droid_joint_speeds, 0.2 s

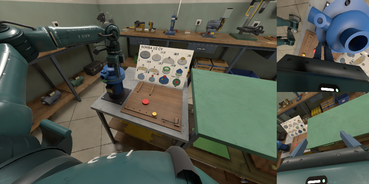R joints 104 121 -37 111 -63 93 10, 214 -502 483, 86 4 -50, -4 -99 -14, 110. L joints 115 51 -111 89 -74 89 139, 501 299 211, 0 -1 -100, 97 24 0, 10. Torso joints 323. Base. Head 20 42. Camera 107 29 497, 69 26 -67, 35 -94 0

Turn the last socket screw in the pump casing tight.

[0.00, 0.00, 0.00, 0.00, 0.00, 0.00, 0.00, 0.00, -0.11, 0.05, 0.18, 0.04, -0.08, 0.11, -1.71, 1.00, 0.000, 0.000, 0.000, 0.00, 0.00, 0.00]
